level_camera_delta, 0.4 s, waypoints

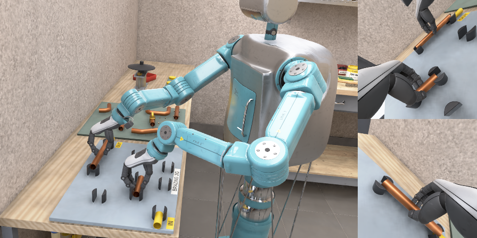R -232 584 1098, -2 100 0, -100 -2 4, 16, tips 16 31 124, 24 62 126, 6 62 125. L -79 593 913, 4 100 3, 99 -4 -10, 14, tips 16 -32 124, 23 -61 125, 7 -60 125. Base. Camera 634, 3 37 93, 100 -8 0

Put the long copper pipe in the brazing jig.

R500514500500500500485t503526490i499487495m500487495 L500501500500500500486t501481494i499507498m499511495 B500500500
